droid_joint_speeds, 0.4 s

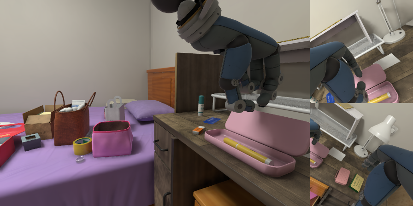R joints 138 2 51 112 87 50 -73, 597 65 1029, 0 0 -100, 100 0 0, 154, tips 26 -17 196, 37 167 199, 7 168 200, -22 168 194. L joints 125 -7 -22 111 -32 43 40, 743 366 866, 23 -6 -97, -97 0 -23, 5, tips 29 -53 176, 32 -97 179, 11 -70 116, -18 -65 105. Torso joints 245. Camera 403 135 941, 36 92 -18, 93 -36 -1

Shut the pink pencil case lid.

[0.00, 0.00, 0.00, 0.00, 0.00, 0.00, 0.00, 0.00, 0.000, 0.000, 0.000, 0.000, 0.000, 0.000, 0.000, 0.000, 0.000, 0.000, 0.000, 0.000, -0.10, -0.12, -0.05, 0.02, 0.31, 0.20, -0.15, 0.97, 0.000, 0.000, 0.000, 0.000, 0.000, 0.000, 0.000, 0.000, 0.004, 0.000, 0.000, 0.000, 0.000]
